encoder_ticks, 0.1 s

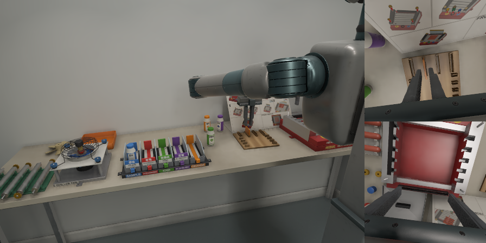R joints 96 50 -103 103 -88 81 -127, 603 -301 169, 0 0 -100, 0 100 0, 128. L joints 76 27 -88 102 -103 88 70, 579 90 85, 0 0 -100, -7 -100 0, 20. Torso joints 790. Base. Camera -518 654 601, 91 -14 -38, -18 -98 -6
3144,2612,874,3219,1047,2969,600,128,2914,2359,1050,3209,875,3052,2849,20,790,0,0,2048

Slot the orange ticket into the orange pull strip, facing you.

3144,2612,874,3219,1048,2969,600,128,2892,2356,1039,3196,851,3034,2843,20,790,0,0,2048
